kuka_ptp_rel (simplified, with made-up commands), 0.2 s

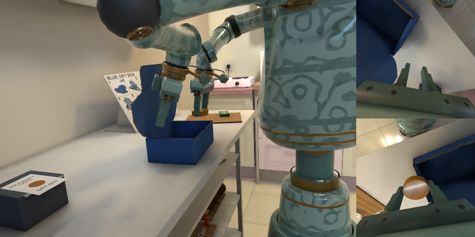R joints 90 38 -113 121 89 -84 119, 381 -147 976, 16 -1 -99, 7 100 0, 62. L joints 80 49 -98 135 79 -101 150, 379 178 1018, 38 2 -92, -44 88 -16, 30. Torso joints 431. Base. Camera 33 823 1173, 41 -89 -21, -91 -40 -8

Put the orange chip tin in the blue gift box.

R: PTP_REL {A1 -0.26, A2 -8.88, A3 0.85, A4 -3.52, A5 2.21, A6 -1.40, A7 2.82}
R: GRIP(56.4)
L: PTP_REL {A1 0.01, A2 0.01, A3 0.02, A4 -0.04, A5 0.02, A6 0.04, A7 -0.06}
